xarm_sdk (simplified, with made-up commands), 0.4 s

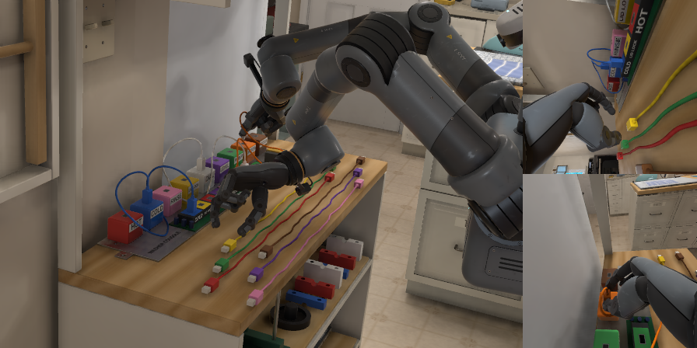R 645 -301 82, 63 -8 -77, -35 -92 -19, 1, tips 13 34 123, 25 59 124, 6 45 63, -14 43 57. L 531 150 49, 7 77 -64, -96 -11 -24, 18, tips 16 -22 123, 26 -70 124, 6 -44 75, -13 -40 66. Base. Camera 162 1356 607, 24 -91 -34, -95 -29 8
right.set_servo_cartesian([644.6, -301.0, 81.7, -166.2, -37.7, -29.1])
right.set_gripper_position(10)
right.move_thumb(13.3, 34.4, 123.1)
right.move_index(24.6, 59.2, 124.4)
right.move_middle(5.6, 45.0, 63.4)
right.move_ring(-13.5, 42.5, 56.6)
left.set_servo_cartesian([531.0, 149.6, 48.7, -159.2, 46.9, -67.8])
left.set_gripper_position(162)
left.move_thumb(16.4, -22.3, 123.3)
left.move_index(25.7, -70.4, 124.5)
left.move_middle(5.6, -43.9, 74.6)
left.move_ring(-13.1, -40.1, 66.2)
base.move(0.0, 0.0, 0.0)

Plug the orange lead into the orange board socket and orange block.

right.set_servo_cartesian([644.4, -301.0, 81.9, -166.2, -37.7, -29.1])
right.set_gripper_position(73)
right.move_thumb(16.8, 27.6, 123.5)
right.move_index(25.1, 65.2, 124.9)
right.move_middle(5.6, 42.8, 73.3)
right.move_ring(-13.5, 40.8, 64.0)
left.set_servo_cartesian([530.9, 149.7, 48.7, -159.2, 46.9, -67.8])
left.set_gripper_position(163)
left.move_thumb(16.4, -22.1, 123.4)
left.move_index(25.2, -70.0, 124.3)
left.move_middle(5.6, -43.9, 74.7)
left.move_ring(-13.3, -40.5, 65.8)
